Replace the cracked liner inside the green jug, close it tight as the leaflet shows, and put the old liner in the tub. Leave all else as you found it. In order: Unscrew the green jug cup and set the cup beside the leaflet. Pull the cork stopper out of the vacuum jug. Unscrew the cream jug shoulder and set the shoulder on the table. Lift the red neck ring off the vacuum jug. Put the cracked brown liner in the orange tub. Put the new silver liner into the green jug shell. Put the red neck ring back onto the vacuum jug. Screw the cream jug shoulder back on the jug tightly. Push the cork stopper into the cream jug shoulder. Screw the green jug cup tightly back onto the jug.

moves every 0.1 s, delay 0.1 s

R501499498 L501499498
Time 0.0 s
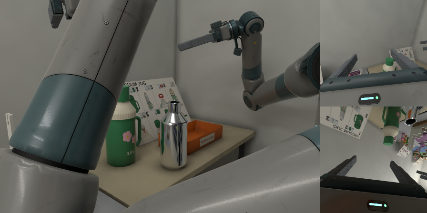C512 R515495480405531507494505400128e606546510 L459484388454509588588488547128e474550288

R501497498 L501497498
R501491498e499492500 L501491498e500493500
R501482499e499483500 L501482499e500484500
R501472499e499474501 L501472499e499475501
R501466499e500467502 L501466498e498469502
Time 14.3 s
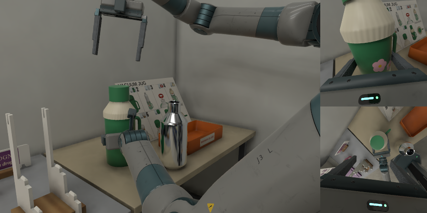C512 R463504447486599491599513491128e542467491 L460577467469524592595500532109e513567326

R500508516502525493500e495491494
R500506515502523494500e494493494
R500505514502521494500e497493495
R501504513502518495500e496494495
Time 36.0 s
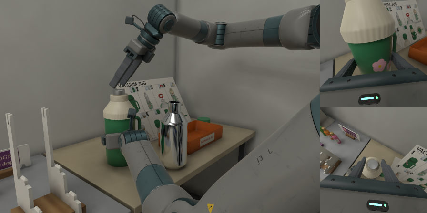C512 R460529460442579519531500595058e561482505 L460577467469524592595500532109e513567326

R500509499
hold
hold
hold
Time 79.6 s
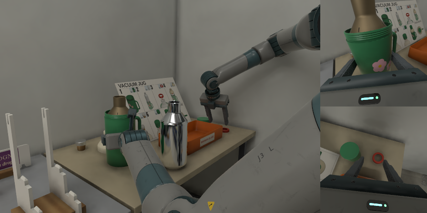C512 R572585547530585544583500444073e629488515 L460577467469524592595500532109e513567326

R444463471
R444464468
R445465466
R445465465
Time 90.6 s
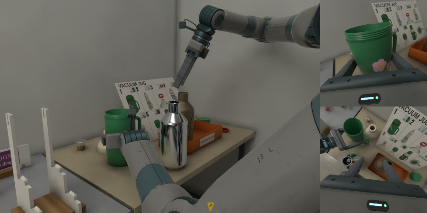C512 R514530476458590510521499598073e613474516 L460577467469524592595500532109e513567326

R486505437499456500503
R488508448499467500500
R492510460499477500500
R496507475499487501500
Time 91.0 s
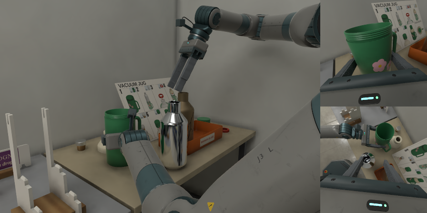C512 R509531457458590488472500596076e605472516 L460577467469524592595500532109e513567326

hold
hold
hold
hold
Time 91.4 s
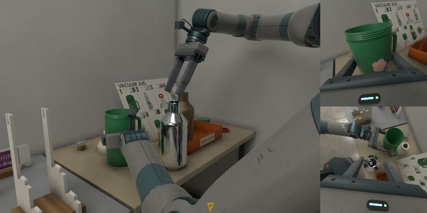C512 R508533451459590483461500592076e602472516 L460577467469524592595500532109e513567326

R500508497501500500500
R500518495
R500527495
R501530495500500500486
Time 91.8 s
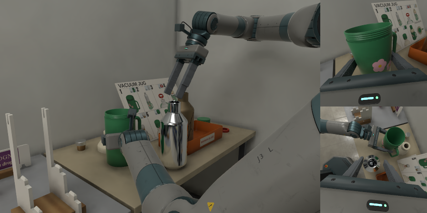C512 R508536450459590483461500592076e601473516 L460577467469524592595500532109e513567326

R501526497
R501520498
R501512499
hold
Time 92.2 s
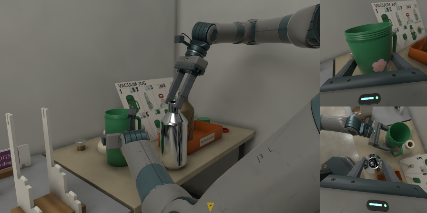C512 R508545450460590483461500592062e600476516 L460577467469524592595500532109e513567326

hold
hold
R501499498500500500460
R501499498500500500460
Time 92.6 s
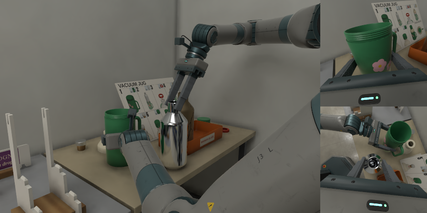C512 R508546450459590483461500592062e600477516 L460577467469524592595500532109e513567326

R501499498500500500460
R500499499500500500490
R500499499500500500490
R500499499500500500490
hold
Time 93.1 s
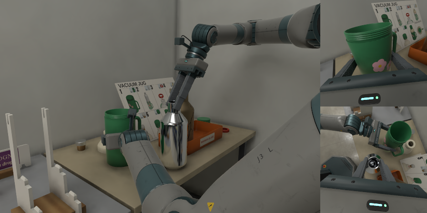C512 R508546450459590483461500592044e600477516 L460577467469524592595500532109e513567326

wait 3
R501489498501501500500
R500478499
R499459499501504500500e498483499
R498444500500508500500e498476498
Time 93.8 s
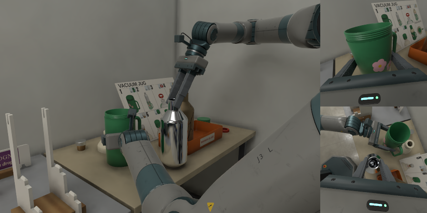C512 R508543450460590484462500592044e599476516 L460577467469524592595500532109e513567326

R495433500500512501500e494469496
R492428501500515501500
R487426502500517501500
R483426504500519501500
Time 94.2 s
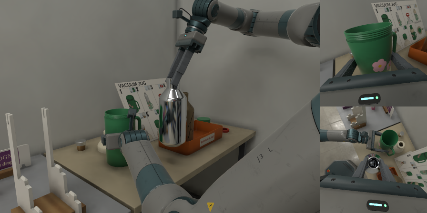C512 R506523450458590489474500597044e598468515 L460577467469524592595500532109e513567326

R476428505500520501500
R469431506500521501500e467460484
R459439507501522501500e461460481
R450447509501522501500e456463478
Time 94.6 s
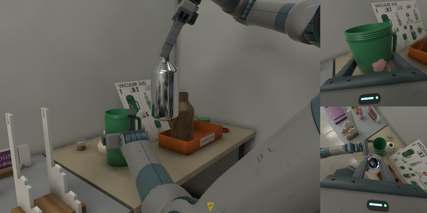C512 R499501453457590498495500600044e590456512 L460577467469524592595500532109e513567326

R441461510501521501500e451471476
R435473511500519501500e449478474
R432489512500517501500e448487474
R433500511501515502500e449494475
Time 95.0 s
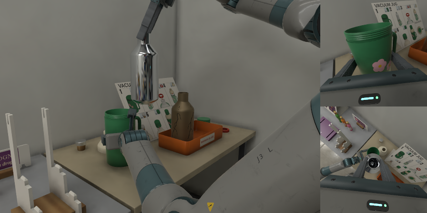C512 R480489456458590508518500598044e575445504 L460577467469524592595500532109e513567326

R443508510501512502500e456500479
R456511507501509501500e466503484
R473508504
hold
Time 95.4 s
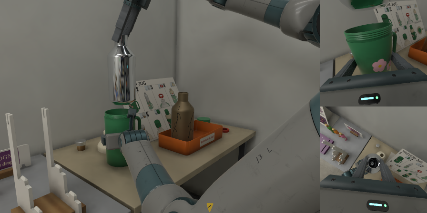C512 R462491459459590514531500595044e561444497 L460577467469524592595500532109e513567326

hold
hold
hold
R501508498500500501500
R501517498
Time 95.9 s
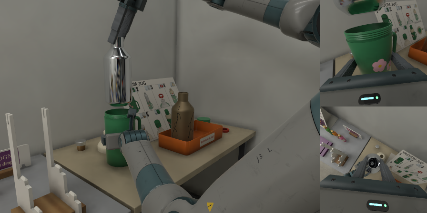C512 R460492460459590514532499595044e558444496 L460577467469524592595500532109e513567326

R501526498
R501530499
R501536498
R501542498e497520505
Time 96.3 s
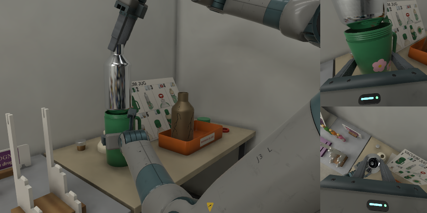C512 R460499460458590514532500595044e558448497 L460577467469524592595500532109e513567326

R501548498e496522505
R501553499e497525506
R501554499e495527505
R501555499e495528505
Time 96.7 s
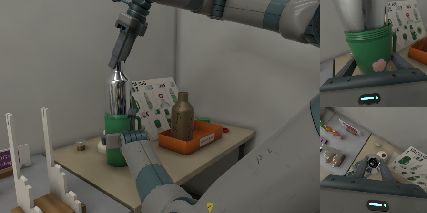C512 R459514460458590514532500595044e557454499 L460577467469524592595500532109e513567326

R501554498e493528503
R501552498e493527502
R501545498e494523501
R501535498e497519502
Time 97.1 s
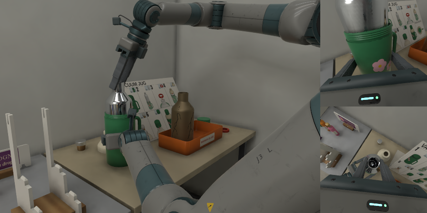C512 R459532460458590514532500595044e556463500 L460577467469524592595500532109e513567326

R501524498e497515501
R501516498e497510500
Re498506500
R501503499
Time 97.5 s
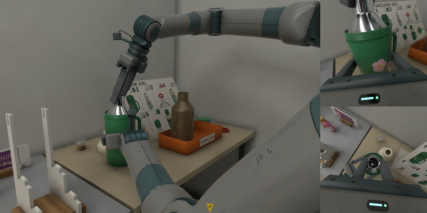C512 R459542460458590514532500595044e555468501 L460577467469524592595500532109e513567326

hold
hold
R501498499
hold
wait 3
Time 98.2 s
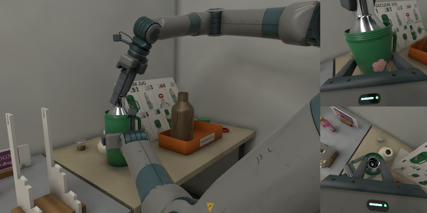C512 R459543460458590514532500595044e555469501 L460577467469524592595500532109e513567326

hold
hold
hold
R501498499500500500520
R501499499
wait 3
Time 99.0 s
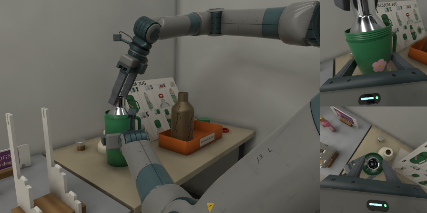C512 R460543460458590514532500595064e555469501 L460577467469524592595500532109e513567326

R501493498
R501482498
R501473503500501500500
R503469510500504501500
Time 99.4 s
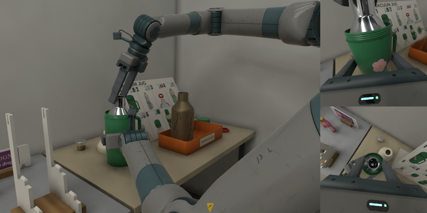C512 R460540460458590514532500595064e555468501 L460577467469524592595500532109e513567326

R507472526500509501500
R512479543500515501503e520491509
R518488558501521501500
R524495567501525501500
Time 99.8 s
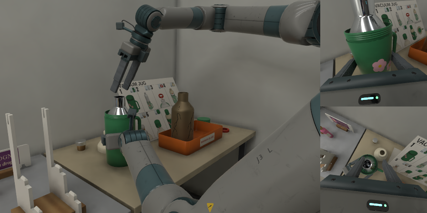C512 R462532469459589518542501591067e559465503 L460577467469524592595500532109e513567326

R530502569501529501500
R534506569501532501503e527507513
R538510566502534501500e524507511
R541513564502536501500e521506509
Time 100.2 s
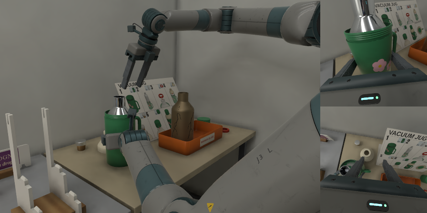C512 R471533491466589531568501573070e569465507 L460577467469524592595500532109e513567326

R544515561502538501500
R547517559502539500504
R551519556503540500500
R553521553503540500500
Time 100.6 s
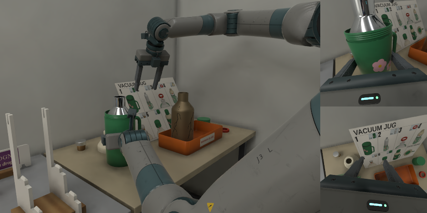C512 R484538511480588543592501540074e576468510 L460577467469524592595500532109e513567326

R556523549503539500500e515514506
R558523545503538500503e517513506
R560525541503537499500e516511505
R561526538502536499500
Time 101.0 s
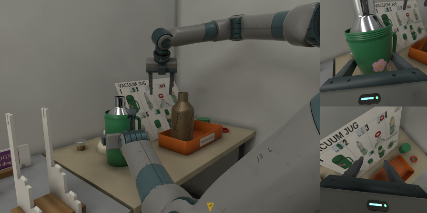C512 R501546527501587550600500498077e582472513 L460577467469524592595500532109e513567326

R563527535502534499500
R564528531502531499503
R565529528502527499500
R565529525502524499500
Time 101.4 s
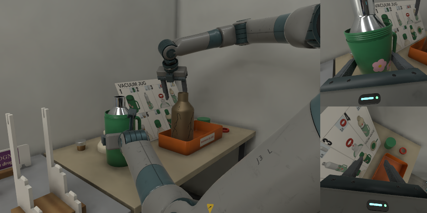C512 R521555539520586548592500462080e589477515 L460577467469524592595500532109e513567326

R565530522501518500500e537513505
R565530519501511500500e543512504
R565531516e547510503
R565532513
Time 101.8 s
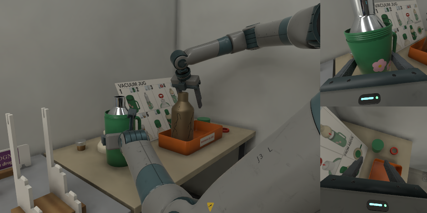C512 R541565546529585544584500445080e601481516 L460577467469524592595500532109e513567326

R565533510500501500500
R565534507
R564534504
R564534501
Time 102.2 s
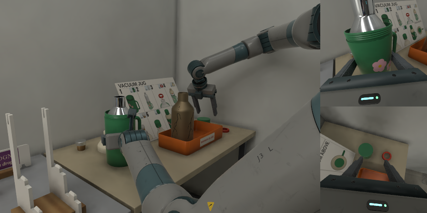C512 R562576550529585544583500444080e618484516 L460577467469524592595500532109e513567326

R557532499
R547528498
R531520497
R518511497
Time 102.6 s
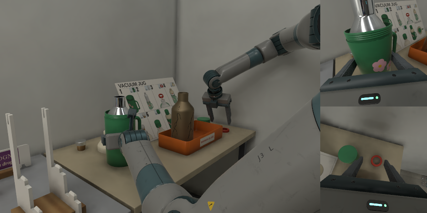C512 R579587550529585544583500444080e632486514 L460577467469524592595500532109e513567326

hold
hold
hold
hold
R503509502
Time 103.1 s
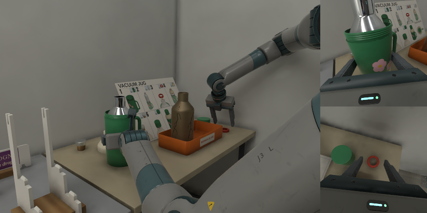C512 R582589550529585544583500444080e635487514 L460577467469524592595500532109e513567326

R505518505500500500491
R505522504
R503520502
R501513500
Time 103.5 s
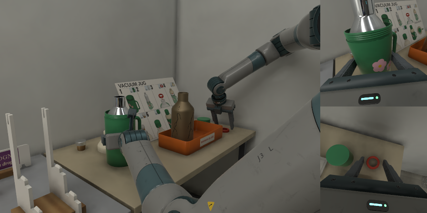C512 R583594551530585544583500444071e633487514 L460577467469524592595500532109e513567326

hold
hold
hold
hold
R500498499500500500460
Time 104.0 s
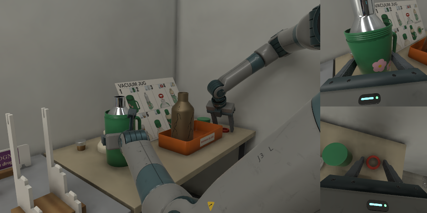C512 R583597552529585544583500444071e631488514 L460577467469524592595500532109e513567326

R500498499500500500460
R500498499500500500460
R501498499500500500490
R501499499500500500490
R501499499501500500490
hold
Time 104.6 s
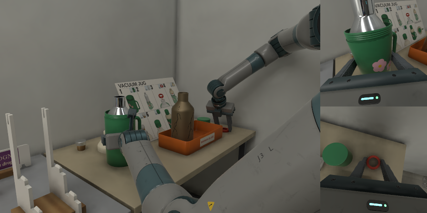C512 R583597552530585543583500444053e631488514 L460577467469524592595500532109e513567326

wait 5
R500498499
hold
hold
R499490500
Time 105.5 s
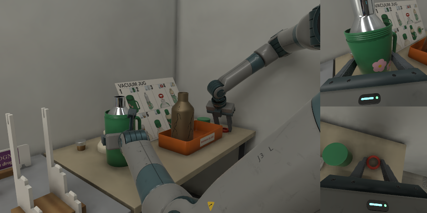C512 R583597552530585544583500444053e631488514 L460577467469524592595500532109e513567326

R496481500
R486470500
R474462500
R462457500
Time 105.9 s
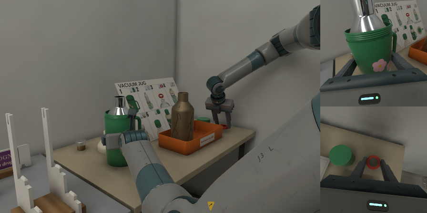C512 R581591552529585544583500444053e632487514 L460577467469524592595500532109e513567326

R452454498e469493506
R447454496500500499500e461491507
R444454493e457489507
R443455489e453489505
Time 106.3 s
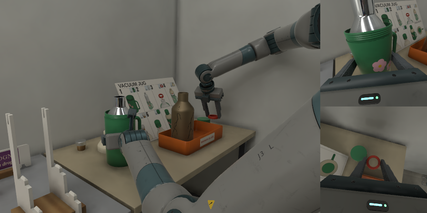C512 R566577551530585544583500444053e625485516 L460577467469524592595500532109e513566326

R443456486e452488503
R443457483500498500500
R442458480500495500500
R443460477500490500500
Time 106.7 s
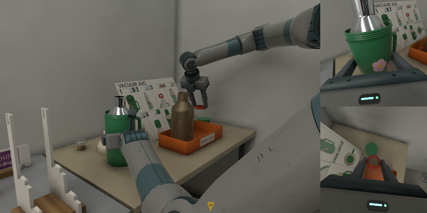C512 R547564547529585544583500445053e611482517 L460577467469524592595500532109e513567326

R442460474500484500500
R442462471500478500500e465483496
R442463469500474500500
R443465465500470500500
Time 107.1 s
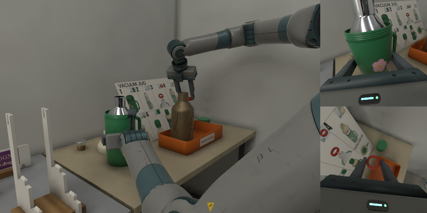C512 R529552539521585548592499461053e599478516 L460577467469524592595500532109e513567326

R444466462500468500500
R445468458500466501500
R445469455500464501500
R447472452500463501500e481486495
